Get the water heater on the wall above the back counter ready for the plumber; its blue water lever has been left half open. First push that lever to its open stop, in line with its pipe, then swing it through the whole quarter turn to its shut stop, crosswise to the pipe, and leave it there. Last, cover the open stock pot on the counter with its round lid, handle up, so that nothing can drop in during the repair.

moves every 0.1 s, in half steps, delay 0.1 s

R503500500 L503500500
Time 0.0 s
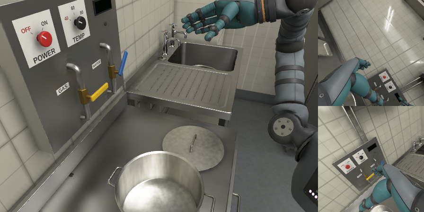C536 R522546385416545470466498594096t515488623i521606624m504606625r487607622l472604602e601568418 L562556288448483584584503553096t515512623i521394624m504394625r487393622l472396602e588621232

R496506508506500501500t500506501i500494501m500494500r500494500l500496502
R485516519513500500500t500511501i500489501m500488500r500488500l500491504e473518518
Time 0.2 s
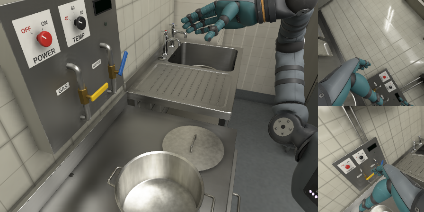C536 R521547386416545471466496594096t515489623i521604625m504605625r487605622l472603603e601569418 L562556288448483584584503554096t515512623i521394624m504394625r487393622l472396602e588621232

R473528534520502500500t500511501i500488501m500488500r500488500e464530528
R461540548527504499500t500512500i500488500m500488500r500488500
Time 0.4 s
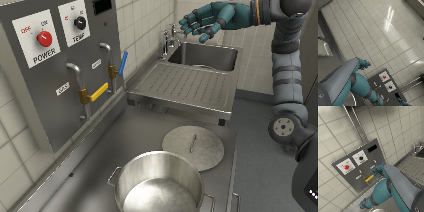C536 R518550390416548475466490594082t515498624i521595626m504596625r488596622l472597606e597572421 L562556288448483584584503553096t515512623i521394624m504394625r487393622l472396602e588621232

R454546556531504501500t500512500i500489500m500488500r500488500l501495503
R453550560534502501500t500512500i500489500m500488500r500488500l501490503
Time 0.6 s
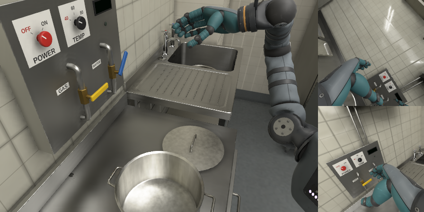C536 R513555396415550482468479592068t515505624i521587626m504589625r488589622l472595607e594577425 L562556288448483584584503553096t515512623i521394624m504394625r487393622l472396602e588621232

R452552562537502502500t500502500i500501500m500499500r500494500l501490503
R451552561538504501500t500510500i500496500m500498500r500495500l500491501
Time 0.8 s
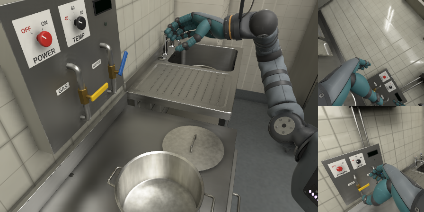C536 R507561403415552489468466588058t515510624i521583626m504583625r488582622l473587609e591584429 L562556288448483584584503553096t515512623i521394624m504394625r487393622l472396602e588621232

R453552560537504499500t500501500m500497500l500497500e489552521
R455554560537504499500t500504500i500496500m500495500r500497500l500496500e505544516
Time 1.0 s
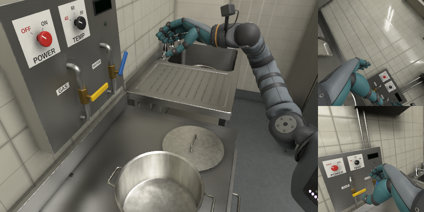C536 R501567410415553498469454583053t515514625i521582626m504583625r488580622l473583609e589590432 L562556288448483584584503553096t515512623i521394624m504394625r487393622l472396602e588621232

R457554561538504501500m500499500e517534512
R458554563537504502500t501514498i500494499m500497499e522520506
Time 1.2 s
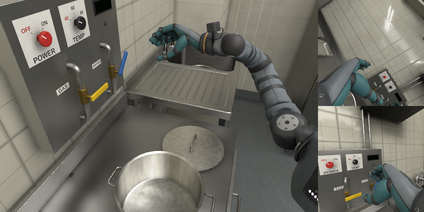C536 R495573418415553506470442575052t515514625i521581626m504581625r488579622l473581609e591594433 L562556288448483584584503553096t515512623i521394624m504394625r487393622l472396602e588621232

R460554566536504500500t500501500i500498500m500498500
R460554566536504500500t500506499i500495499m500496499
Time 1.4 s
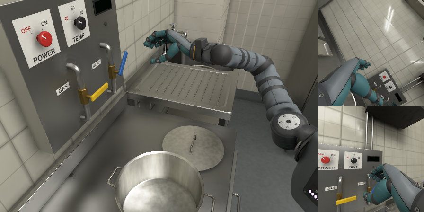C536 R490579425415551514470432567042t516521624i521577625m504579625r488579622l473581609e594596433 L562556288448483584584503553096t515512623i521394624m504394625r487393622l472396602e588621232

R463552567537504499500t499494500i500501500m500499500
R467552566537504499500t500496500
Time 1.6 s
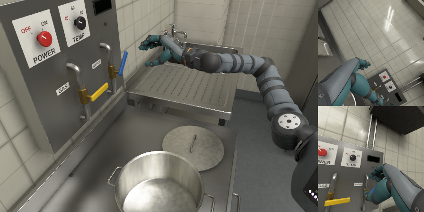C536 R486585433416549522471423557042t515520624i521576625m504578625r488579622l473581609e594597434 L562556288448483584584503553096t515512623i521394624m504394625r487393622l472396602e588621232

R471548563536504500500
R475546560537504499500
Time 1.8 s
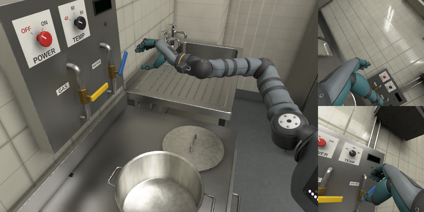C536 R482591440416545530471416546047t515516624i521578625m504578625r488579622l473581609e594599434 L562556288448483584584503553096t515512623i521394624m504394625r487393622l472396602e588621232

R480544556538504496500
R486538551536502497500
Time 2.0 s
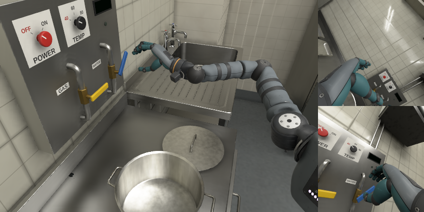C536 R479596447417542537470411534047t515516624i521578625m504578625r488579622l473581609e593601435 L562556288448483584584503553096t515512623i521394624m504394625r487393622l472396602e588621232

R491532545536500497500
R497526538538500496500
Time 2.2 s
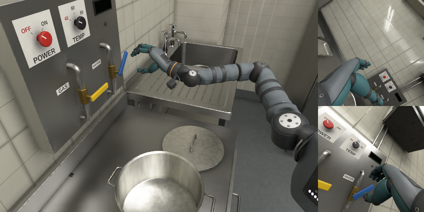C536 R478600452418537543469407521048t515516624i521578625m504578625r488579622l473581609e592603435 L562556288448483584584503553096t515512623i521394624m504394625r487393622l472396602e588621232

R500518530536500495500
R503512523536500495500e494496499
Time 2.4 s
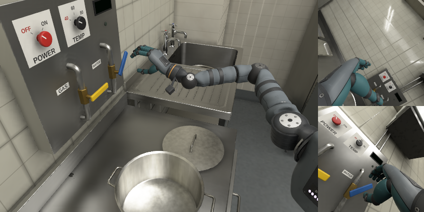C536 R477602456418533548467406508048t515516624i521578625m504578625r488579622l473581609e592604435 L562556288448483584584503553096t515512623i521394624m504394625r487393622l472396602e588621232

R503508518537500492500e492490499
R503506513537498492500e494494499
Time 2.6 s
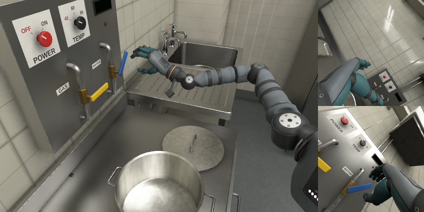C536 R477603458419528552464407495048t515516624i521578625m504578625r488579622l473581609e592603435 L562556288448483584584503553096t515512623i521394624m504394625r487393622l472396602e588621232

R500502510535496493500e497500500
R499502508535496490500e493504501
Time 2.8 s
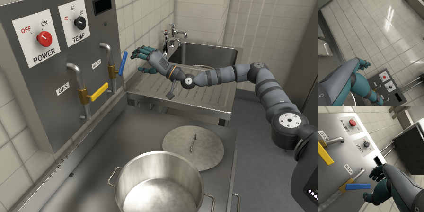C536 R477604460419523554462409482048t515516624i521578625m504578625r488579622l473581609e591602435 L562556288448483584584503554096t515512623i521394624m504394625r487393622l472396602e588621232

R498500507535496490500
R496500505535496493500
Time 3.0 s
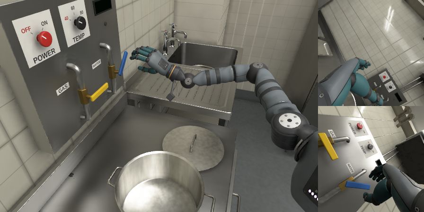C536 R476604461419518556459414469048t515516624i521578625m504578625r488579622l473581609e591603435 L562556288448483584584503554096t515512623i521394624m504394625r487393622l472396602e588621232

R495500504534498491500
R494500502531498491500
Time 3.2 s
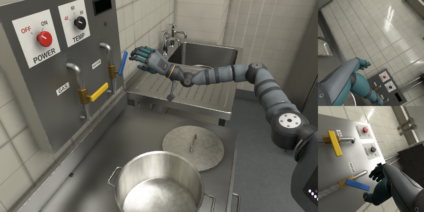C536 R476604462419514557457421457048t515516624i521578625m504578625r488579622l473581609e590603435 L562556288448483584584503553096t515512623i521394624m504394625r487393622l472396602e588621232

R494498502527496492500
R497498502522498493500
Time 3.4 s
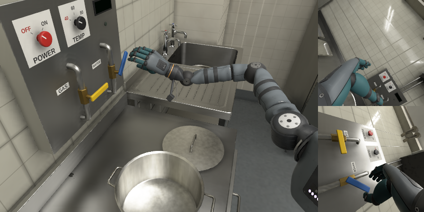C536 R474604462419510557455427449048t515516624i521578625m504578625r488579622l473581609e589602435 L562556288448483584584503553096t515512623i521394624m504394625r487393622l472396602e588621232

R498498501513498497500
R502498499506498501500
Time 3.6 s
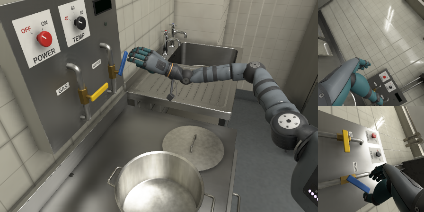C536 R474604462418508557454431444048t515516624i521578625m504578625r488579622l473581609e588602435 L562556288448483584584503553096t515512623i521394624m504394625r487393622l472396602e588621232

hold
hold
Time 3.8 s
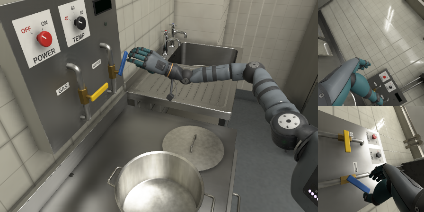C536 R474604462418508557454431444048t515516624i521578625m504578625r488579622l473581609e588602435 L562556288448483584584503553096t515512623i521394624m504394625r487393622l472396602e588621232

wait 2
R504496499
R506494498
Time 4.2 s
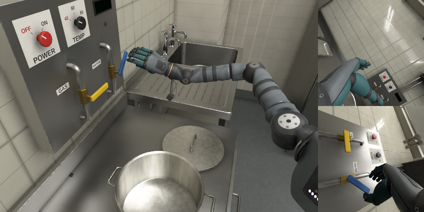C536 R474604462418508557454431444048t515516624i521578625m504578625r488579622l473581609e588602435 L562556288448483584584503553096t515512623i521394624m504394625r487393622l472396602e588621232

hold
hold
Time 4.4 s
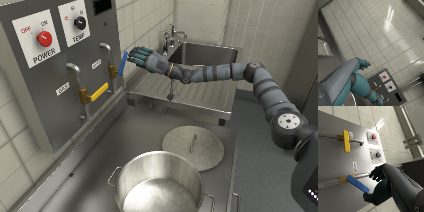C536 R474603462418508557454431444048t515516624i521578625m504578625r488579622l473581609e588602435 L562556288448483584584503553096t515512623i521394624m504394625r487393622l472396602e588621232

hold
R487500510t500505500i500495500m500496500r500495500l500496500
R469500522
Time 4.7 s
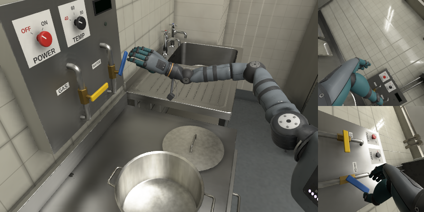C536 R474603463418508557454431444047t515516624i521578625m504578625r488579622l473581609e587602435 L562556288448483584584503553096t515512623i521394624m504394625r487393622l472396602e588621232

R459500529m500496500r500495500
R459500529t500503500i500496500m500496500r500495500l500496500
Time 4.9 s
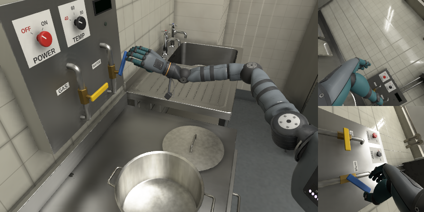C536 R469603466418508557454431444040t515519624i521574625m504575625r488575622l473577609e581604434 L562556288448483583584503554096t515512623i521394624m504394625r487393622l472396602e588621232

R468500525t500503500i500496500m500496500r500495500l500496500
R478500517500502500500t500503500i500496500m500496500r500495500l500496500
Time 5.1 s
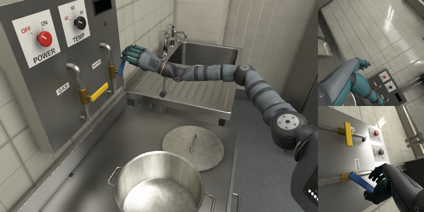C536 R464604469418508557454431444036t515521624i521572625m504572625r488572622l473575609e576605433 L562556288448483584584503554096t515512623i521394624m504394625r487393622l472396602e588621232

R492498509t500503500i500496500m500496500r500495500l500496500
Rt500503500i500496500m500496500r500495500l500496500
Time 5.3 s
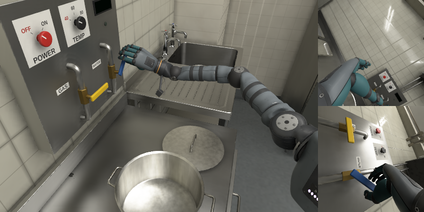C536 R462604471419508557454431444032t515523624i521569625m504570625r488569622l473573609e573606433 L562556288448483584584503554096t515512623i521394624m504394625r487393622l472396602e588621232

R504498499t500503500i500496500m500496500r500495500l500495500
Rt500504500i500496500m500496500r500495500l500495500
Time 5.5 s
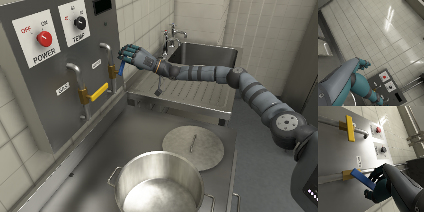C536 R462604471419508558454431444028t516524624i521566625m504567625r488565622l473570609e573606433 L562556288448483584584503553096t515512623i521394624m504394625r487393622l472396602e588621232

Ri500496500m500496500r500494500l500495500
Rt499504500i500496500m500496500r500500499l500495500
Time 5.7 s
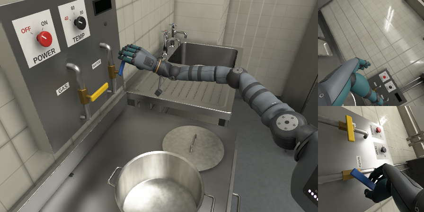C536 R462604471419508558454431444023t516526624i521564625m504565625r487563622l473567609e573606432 L562556288448483583584503554096t515512623i521394624m504394625r487393622l472396602e588621232

Rt499504500i500496500m500496500l500494500
Rt500504500i500496500m500496500r500501499l500494500
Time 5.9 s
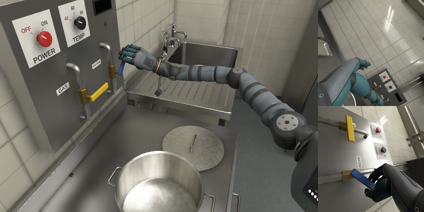C536 R462604471419508558454431444019t515528624i521562625m504562625r487563622l472564609e573606432 L562556288448483583584503554096t515512623i521394624m504394625r487393622l472396602e588621232

R502496496506500498500t500504500i500496500m500496500l500494500
R501490489518500494500t500499500i500501500m500495500l500494500
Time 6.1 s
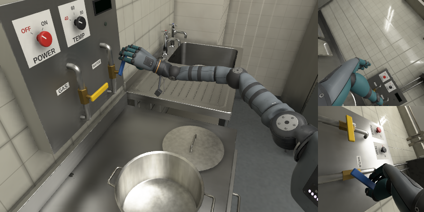C536 R462604471419508558454432444015t515530624i521560625m504560625r487564621l472560610e573606432 L562556288448483584584503554096t515512623i521394624m504394625r487393622l472396602e588621232

R501486484528500491500i500501500m500495500l500494500
R498484478531498488500t500503499i500499500m499500500l500497500
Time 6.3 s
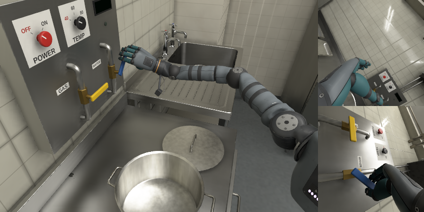C536 R462603470419506558451438438017t516526625i521560625m504558625r487564621l472556610e573605432 L562556289448483584584503553096t515512623i521394624m504394625r487393622l472396602e588621232

R496484475534500489500t500514497i500494499m500500499l500500499
R498484474536500487500t500524494i500490497m500498498r500499500
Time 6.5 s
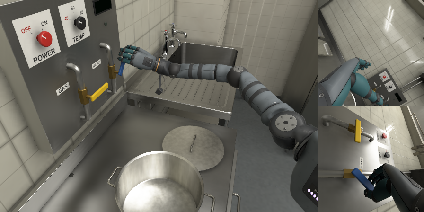C536 R461602469419502559449449431020t516523625i521559626m504557625r487564621l472554610e574604432 L562556289448483584584503553096t515512623i521394624m504394625r487393622l472396602e588621232

R496488472536498487500t501530491i499489496m501495498r500498499
R495490471536498487500
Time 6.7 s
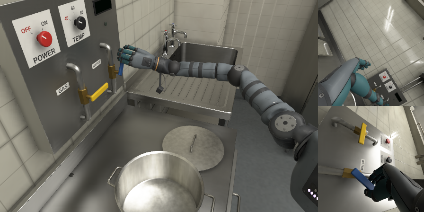C536 R460601467419498559446462425014t516528625i521556625m504557625r487563621l472554609e574603432 L562556288448483584584503553096t515512623i521394624m504394625r487393622l472396602e588621232

R495492471536498487500i499490496m500494498r500498500
R497496470536498487500t503523492i500489496r500499500
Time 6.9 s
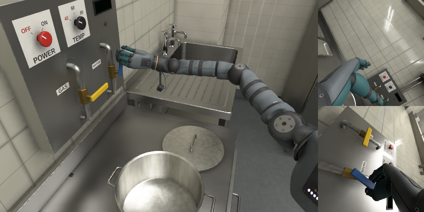C536 R459600464419494558444475421011t515530624i521556625m504556625r487562621l472555609e574601432 L562556288448483584584503554096t515512623i521394624m504394625r487393622l472396602e588621232

R498498471533498487500t503523492m500495497
R498498474527498489500r500498500
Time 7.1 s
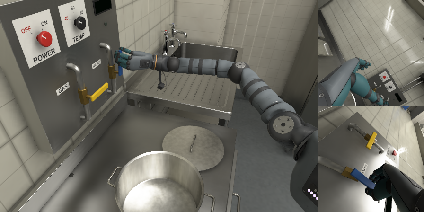C536 R458599462419490557444489418011t515530625i521556625m504556625r487562621l472555609e574599431 L562556288448483583584503554096t515512623i521394624m504394625r487393622l472396602e588621232

R500500477519498492500
R502500483510498497500
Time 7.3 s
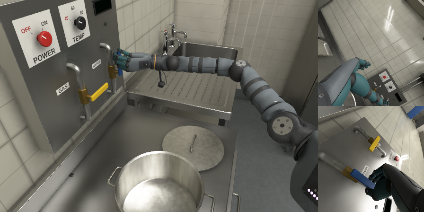C536 R458599460418488557443499418011t515530625i522555625m504556624r487562621l472555609e573598431 L562556288448483583584503554096t515512623i521394624m504394625r487393622l472396602e588621232

hold
Rr501498499
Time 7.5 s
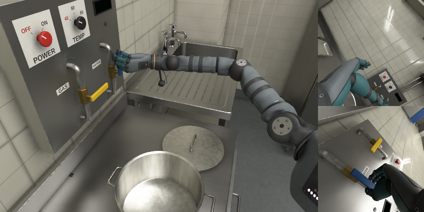C536 R457599460418487556443502418011t516530625i522555625m504556624r487561621l472555609e573597431 L562556289448483584584503553096t515512623i521394624m504394625r487393622l472396602e588621232

hold
R504500489494498502500
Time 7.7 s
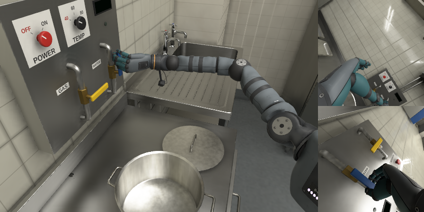C536 R457599460418487556443502418011t516530625i522555625m504555624r488561621l472555609e573597431 L562556289448483584584503553096t515512623i521394624m504394625r487393622l472396602e588622232

R506500495485498507500
R510498503475498510500
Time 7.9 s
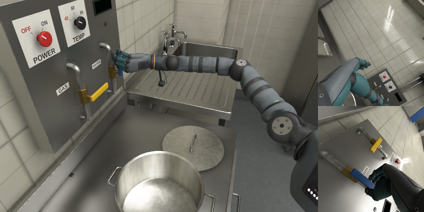C536 R457599460419488557443497418011t515530625i522555625m504556624r488562621l472555609e573598431 L562556288448483583584503554096t515512623i521394624m504394625r487393622l472396602e588622232

R513498510467498513500t504524492
R515500519464498515500
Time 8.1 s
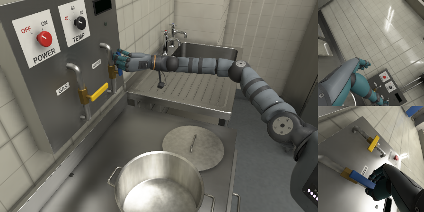C536 R458599461418492557444486418010t513531624i522555625m504557625r488565622l472555609e573600431 L562556288447483583584503554096t515512623i521394624m504394625r487393622l472396602e588621232

R518500527463500514500t507522493 L507498502
R519502528463500514500
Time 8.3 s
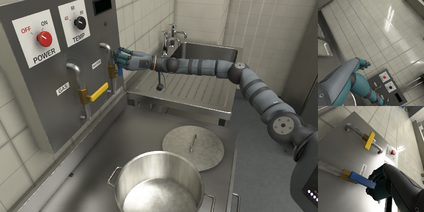C536 R459600463419495558445472421009t514532624i522556625m504557625r488565622l472555609e573601432 L562556288448483583584503554096t515512623i521394624m504394625r487393622l472396602e588621232

R518506524462500517500
R517508522462500517500
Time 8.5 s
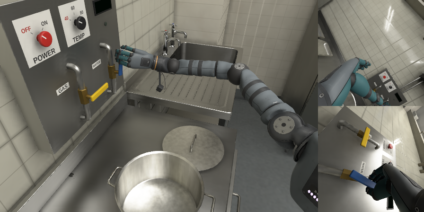C536 R460600466419499558447459426009t515533624i522557625m504557625r488565622l472555609e573603432 L562556288448483584584503553096t515512623i521394624m504394625r487393622l472396602e588621232

R516510521463500514500t507520493i498487495m500493497r500493497
R515512519463500514500
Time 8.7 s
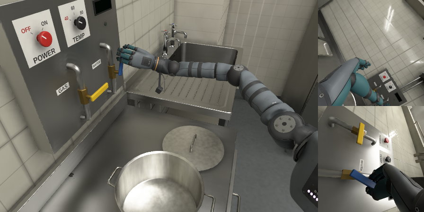C536 R461602468419503558450446432009t515533624i522557625m504557625r488565622l472555609e573604432 L562556288448483584585503553096t515512623i521394624m504394625r487393622l472396602e588621232

R515512516464500515500
R514514515464500515500
